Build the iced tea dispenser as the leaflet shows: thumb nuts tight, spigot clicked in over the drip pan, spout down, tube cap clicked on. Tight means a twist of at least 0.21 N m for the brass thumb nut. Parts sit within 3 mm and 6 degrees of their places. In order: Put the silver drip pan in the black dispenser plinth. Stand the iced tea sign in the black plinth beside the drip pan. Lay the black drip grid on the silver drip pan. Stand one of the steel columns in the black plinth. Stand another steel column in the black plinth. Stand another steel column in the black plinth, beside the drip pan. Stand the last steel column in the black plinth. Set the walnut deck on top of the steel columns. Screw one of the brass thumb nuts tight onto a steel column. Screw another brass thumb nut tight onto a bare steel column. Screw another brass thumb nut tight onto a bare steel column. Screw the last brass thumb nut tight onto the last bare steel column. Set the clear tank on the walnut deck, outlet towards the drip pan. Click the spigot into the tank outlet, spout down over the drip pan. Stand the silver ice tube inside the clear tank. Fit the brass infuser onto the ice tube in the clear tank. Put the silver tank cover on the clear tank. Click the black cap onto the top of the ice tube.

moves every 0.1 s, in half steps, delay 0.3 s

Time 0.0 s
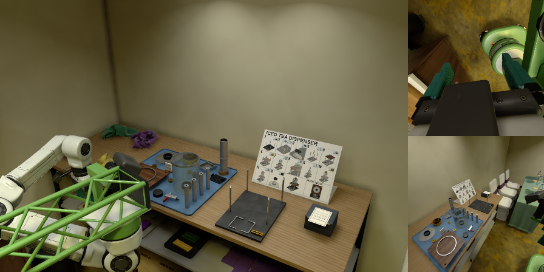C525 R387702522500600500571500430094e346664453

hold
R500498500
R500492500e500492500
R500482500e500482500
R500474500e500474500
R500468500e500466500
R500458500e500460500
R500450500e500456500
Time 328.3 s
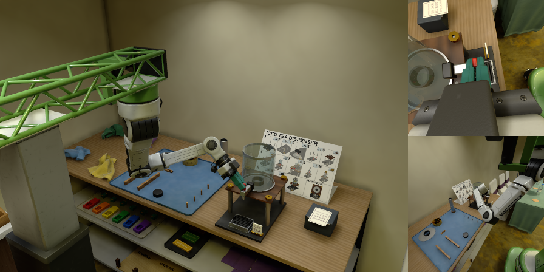C525 R539722574560570463447500415007e424699588

R500498504
hold
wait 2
R500500500500500500516
hold
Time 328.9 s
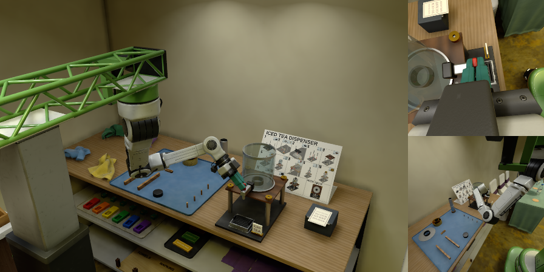C525 R539722574560570462447500415007e424699588

hold
hold
hold
hold
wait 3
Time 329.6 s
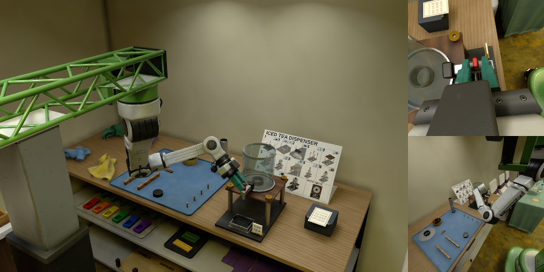C525 R539722575560570462447500415023e424699588

hold
R500476500
R498454504502500500535
R484442516505500507500
R466446534508500515500
R447466552515500524500
R435488567519500528500e479434556
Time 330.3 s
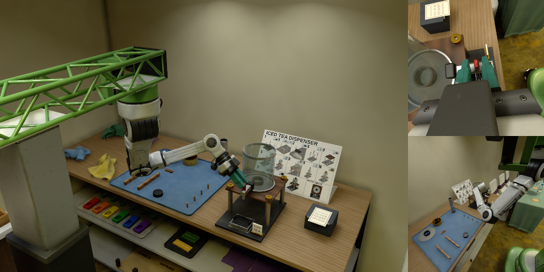C525 R539717575560571463447500415023e424698590

R434502579520500533500e481430554
R441506589520500533500e490430551
R460506596522500533500
R482506601522502535500
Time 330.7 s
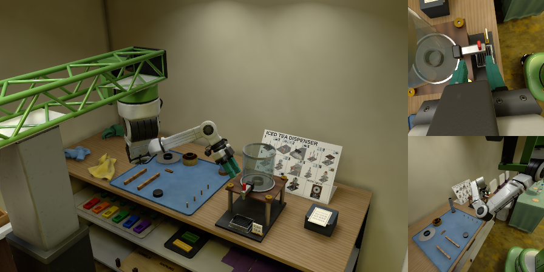C525 R529710585549582470447500415041e422687601

R508506602522502535500
R526508600520500533500
R530510586520500531500
R524510567519500526500
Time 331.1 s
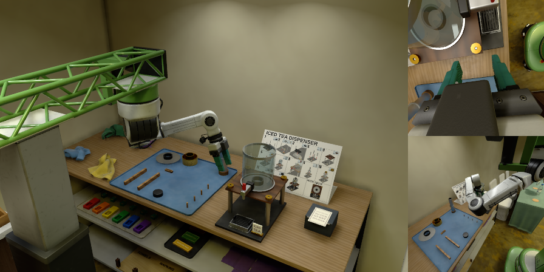C525 R520712604527595483447500415058e423672612

R517512546514500518500
R511514529507500509500
R506512517503500504500
R505508507e510492503
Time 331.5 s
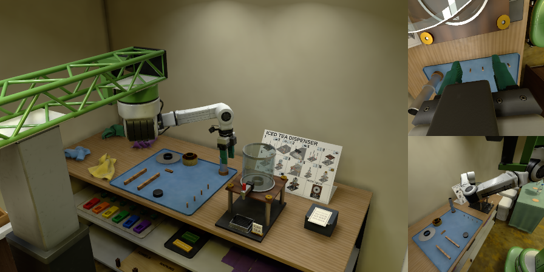C525 R525714622505600496447500415058e439660619

hold
R500500502
hold
hold
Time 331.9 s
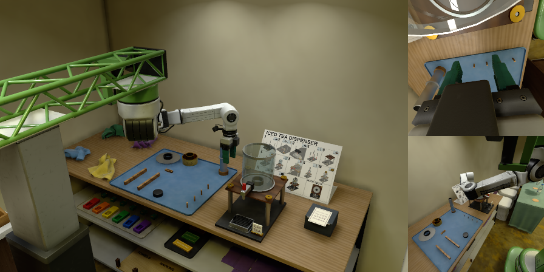C525 R527716627500600500447500415058e444658620

hold
B501501500
B505503500
B509506500
B514509500
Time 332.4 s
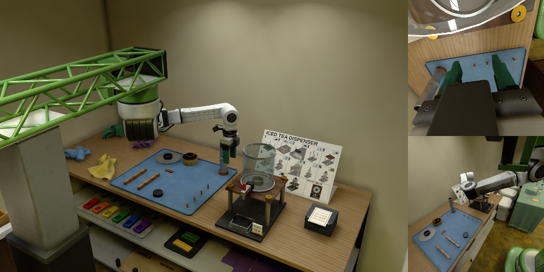C525 R527716627500600500447500415058e444658621

B519512500
B523514500
B527517500
B530519500
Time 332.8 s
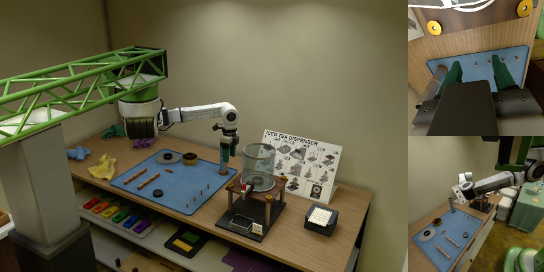C525 R526716631500600500447500415058e444658625

B532521499
B534522499
B536523500
B537523500
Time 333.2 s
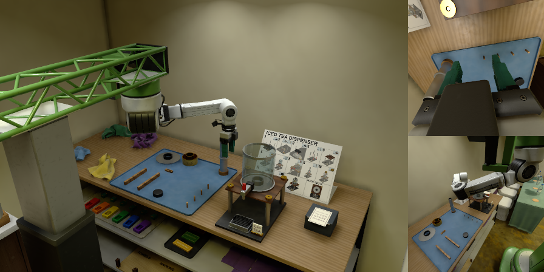C525 R526716645500600500447500415058e444658638

B536523500
B535523500
B534522500
B531520500
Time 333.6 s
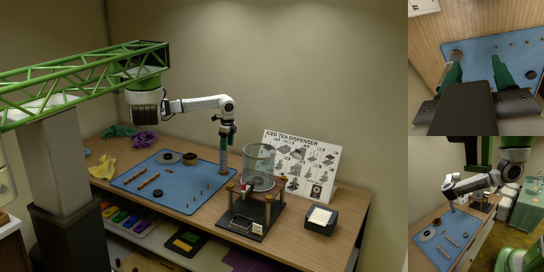C525 R526716663500600500446500416058e444658657

B528518500
B525516500
B521513499
B516510499
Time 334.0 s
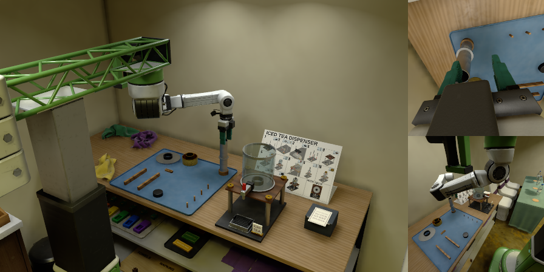C525 R526716682500600500446500416058e443658678

B511507500
B506504500
hold
hold
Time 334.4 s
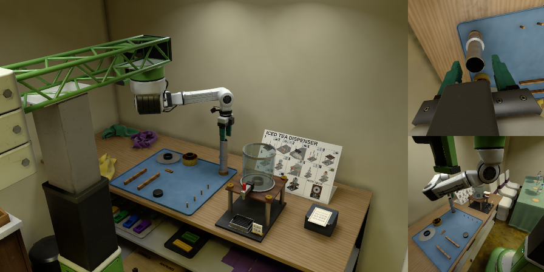C525 R526716691500600500446500416058e443658685

hold
R500500500
hold
hold
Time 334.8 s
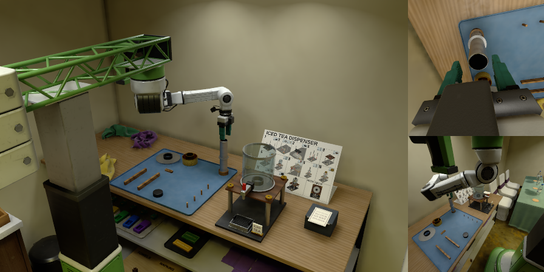C525 R526716693500600500446500416058e443658687

R494500501
R488500503500498500500
R486498502
hold
R496500500
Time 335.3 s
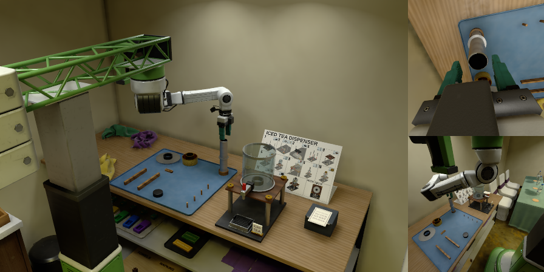C525 R525716693500600500447500416058e443658687

R498500500
hold
hold
R500514500
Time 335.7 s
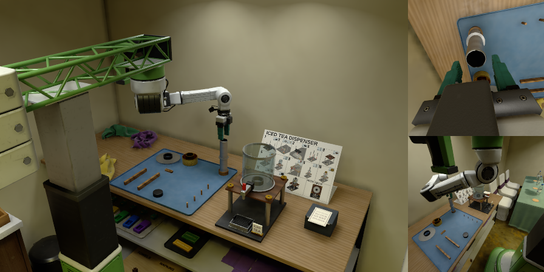C525 R523716693500600500447500415058e441658687

R500530500502500502500
R500544500
R500548500500500500500
R500544498
R500530498
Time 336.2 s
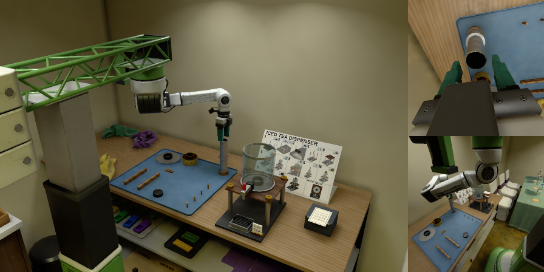C525 R523719693500600500447500415058e441660686

R500514500
hold
R500500500
R500500498500500500460
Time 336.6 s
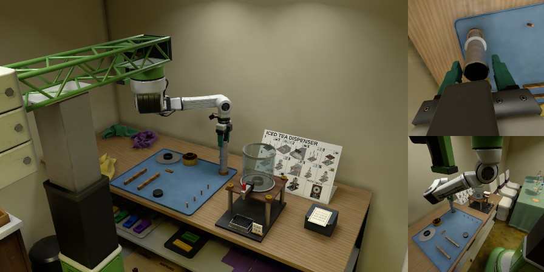C525 R523728693500600500447500415058e442664684

R500500498500500500460
R500498500500500500460
R500498500500500500460
R500498500500500500460
R500500500500500500490
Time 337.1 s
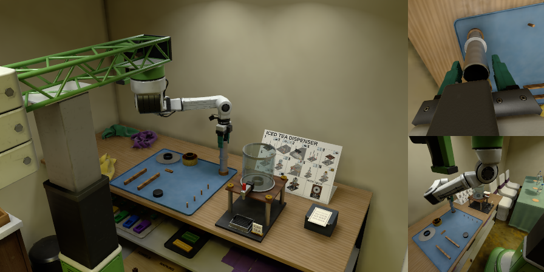C525 R523729693500600500447500415056e442665684

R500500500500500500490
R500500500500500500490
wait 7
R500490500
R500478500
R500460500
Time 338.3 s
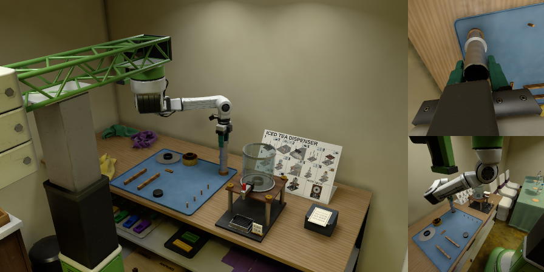C525 R523728693500600500447500415044e442664684

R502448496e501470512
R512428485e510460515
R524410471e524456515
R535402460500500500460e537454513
